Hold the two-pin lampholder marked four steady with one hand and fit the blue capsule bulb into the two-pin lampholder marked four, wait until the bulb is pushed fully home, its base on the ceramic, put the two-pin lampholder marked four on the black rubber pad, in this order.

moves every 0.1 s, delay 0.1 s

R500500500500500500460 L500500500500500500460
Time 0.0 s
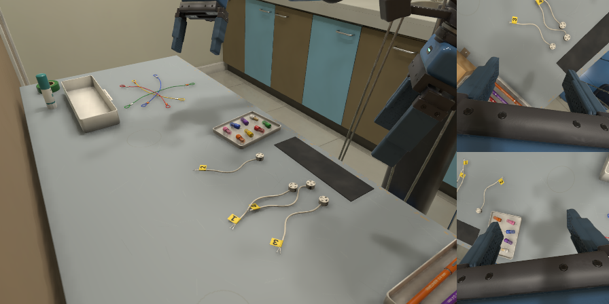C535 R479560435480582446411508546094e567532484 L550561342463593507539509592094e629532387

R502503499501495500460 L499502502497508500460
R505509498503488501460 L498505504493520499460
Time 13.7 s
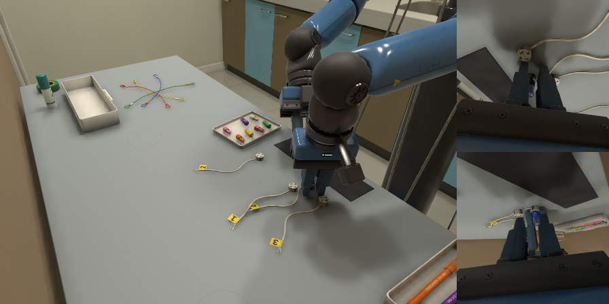C535 R536592381498568427600501498021e583534487 L537603365500599517400500502016e609527384

R488490533516502505500 L508488506
R487491533517502505500 L516492511
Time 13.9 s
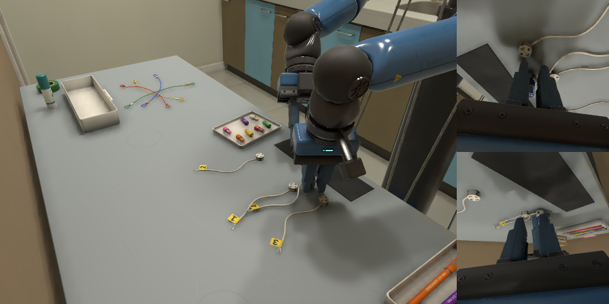C535 R534590389495575434600504497021e586534490 L537600365500599517400500502016e610527384

R487491533516503505500 L521495514
R487491534516503505500 L522499515
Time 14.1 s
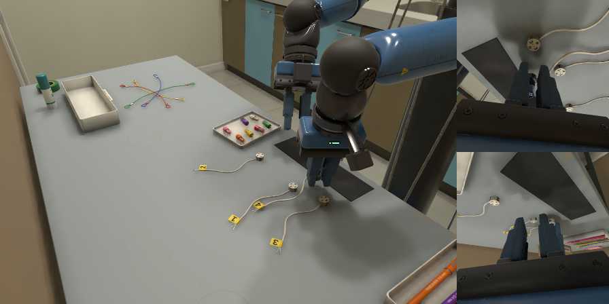C535 R532587396492582444600508497021e587534491 L541598367500599517400500502016e614529386

R487491535517502505500 L517505513
R487491534517502505500 L511509508
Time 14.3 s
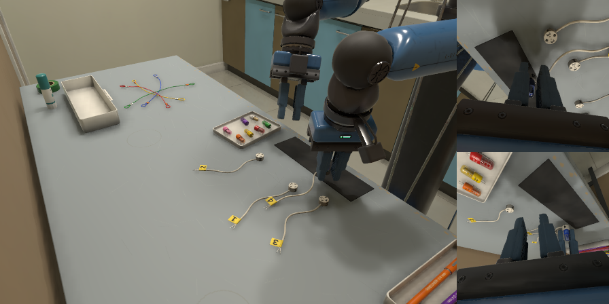C535 R529585404487588454599512495021e588534492 L546598370500599517400500502016e620531389

R487491530515502505500 L505510504
R489493525512502504500 L502509501
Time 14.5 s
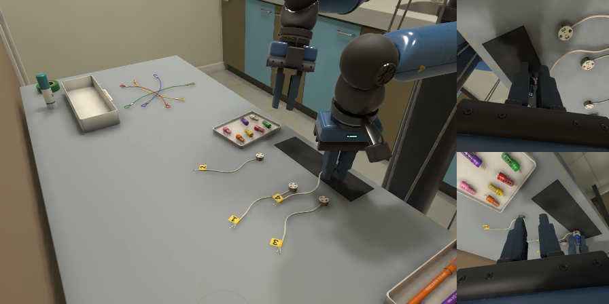C535 R527583411484593466599516496021e588534492 L548600372500599517400500502016e622531390

R494496515508501502500 L500506500
hold
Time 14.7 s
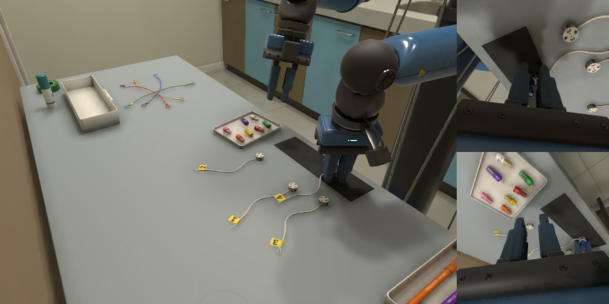C535 R525581417481595475598519496021e588534492 L549602372500599517400500502016e623531390

hold
hold
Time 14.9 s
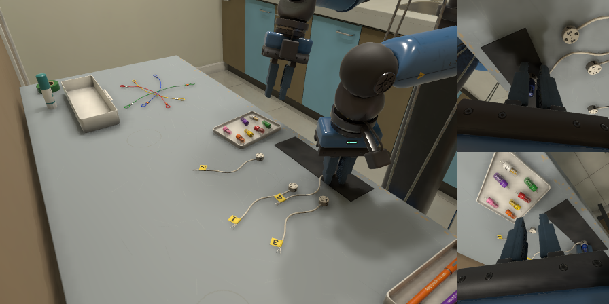C535 R524581418480595477598519496021e588534492 L549602372500599517400500502016e622531390

L500500500500500500515
L500500500500500500510
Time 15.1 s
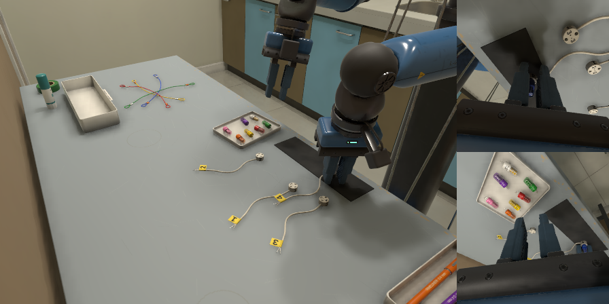C535 R524581418480595477598519496021e587534492 L549602372500599517400500502016e622531390

hold
hold
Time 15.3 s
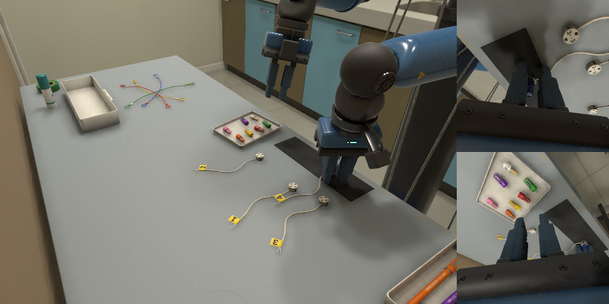C535 R524581418480595478598519496021e587534492 L549602372500599517400500502027e622531390

L501498499
L501490496
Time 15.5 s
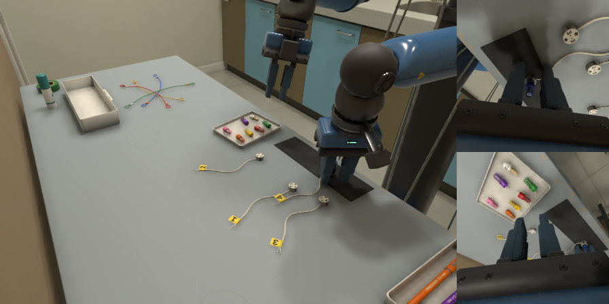C535 R524581418480595478598519496021e587534492 L549602372500599517400500502026e622531390

L500481492
L500476488497500502500
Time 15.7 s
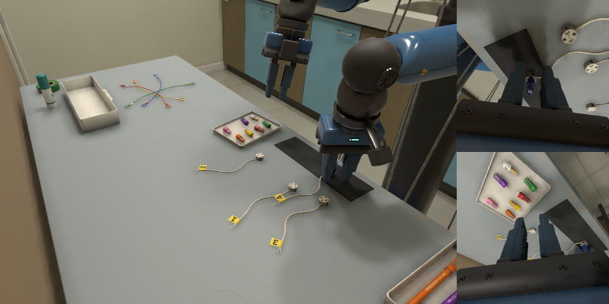C535 R524581418480595477598519496021e587534492 L549599371500599517400500502026e623532390

L502474485494500505500
L504476484491499508500
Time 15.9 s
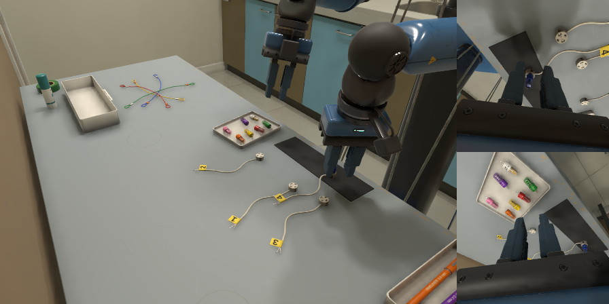C535 R524581418481595477598519496021e587534492 L549594368498599514400498502026e623532390

L505478483489499510500
L507479481487499511500
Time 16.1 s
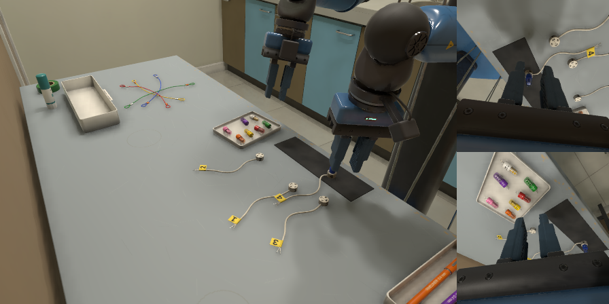C535 R524581418481595477598519496021e587534492 L550589365491599507400491502026e627532391

L508480480487499511500
L508481482488499510500
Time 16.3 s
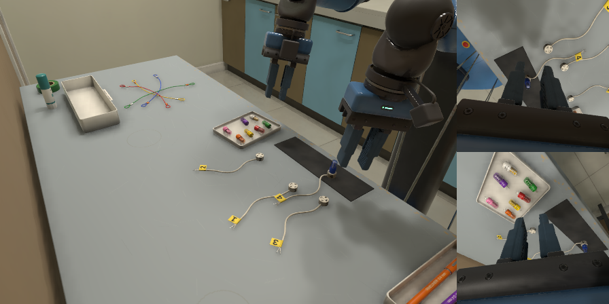C535 R524581418480595477598519496021e587534492 L551584360482598497402482502026e633533393

L507483484490499508500
L504490490494500505500
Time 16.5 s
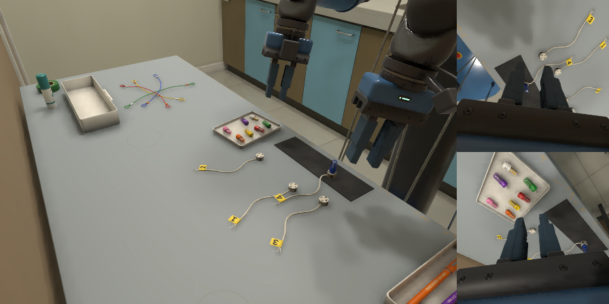C535 R524581418480595477598519496021e587534492 L553580356475596489403475503026e638534396

hold
hold
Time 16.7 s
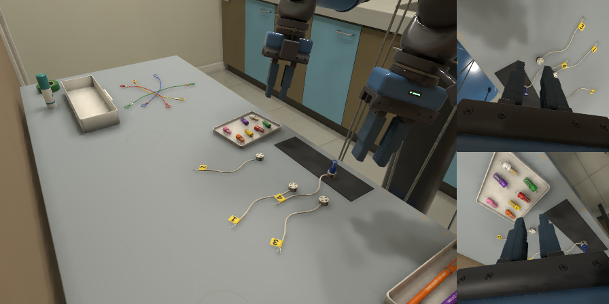C535 R524581418480595477598519496021e587534492 L554578355472595486404472504026e641534397

hold
hold
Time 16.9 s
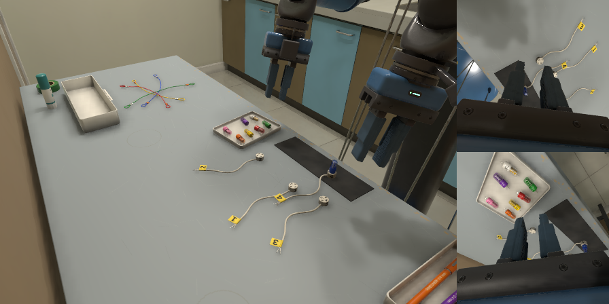C535 R524581418480595477598519496021e587534492 L553578355472595486404472504026e641534397

hold
hold
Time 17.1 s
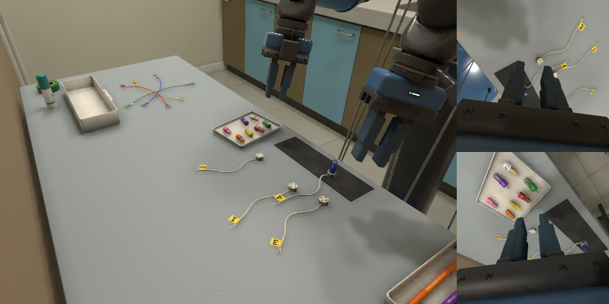C535 R524581418480595477598519496021e587534492 L553578355472595486404472504026e641534397

hold
hold
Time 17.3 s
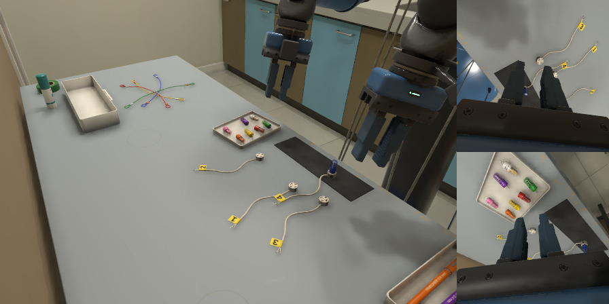C535 R524581418480595477598519496021e587534492 L553578355472595486404472504026e641534397

hold
hold
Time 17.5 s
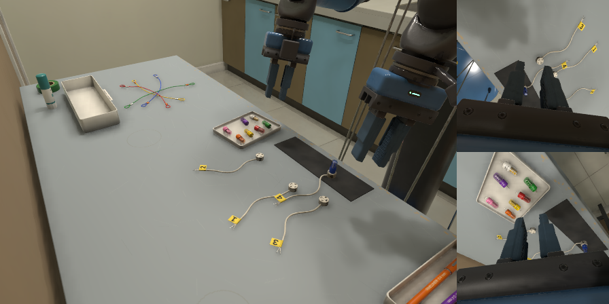C535 R524581418480595477598519496021e587534492 L553578355472595486404472504026e641534397

hold
hold
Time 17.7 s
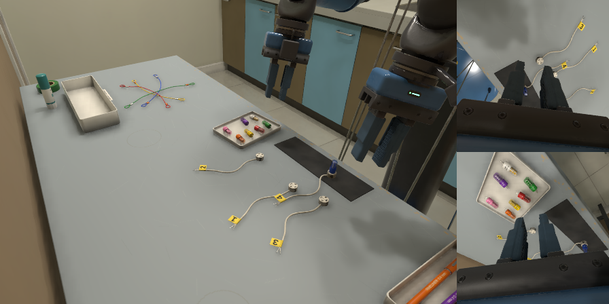C535 R524581418480595477598519496021e587534492 L553578355472595486404472504026e641534397

hold
hold
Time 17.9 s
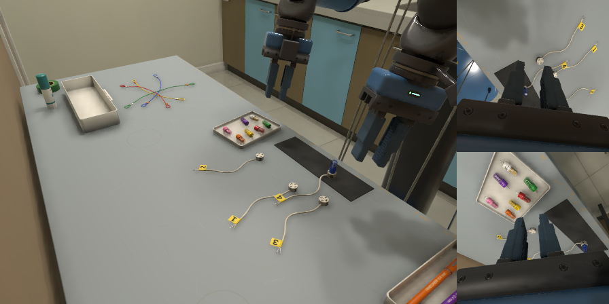C535 R524581418480595477598519496021e587534492 L553578355472595486404472504026e641534397

hold
hold
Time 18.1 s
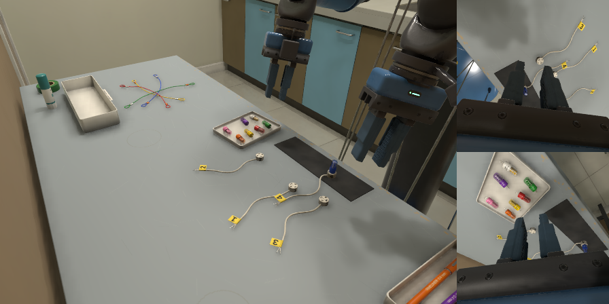C535 R524581418480595477598519496021e587534492 L553578355472595486404472504026e641534397

done
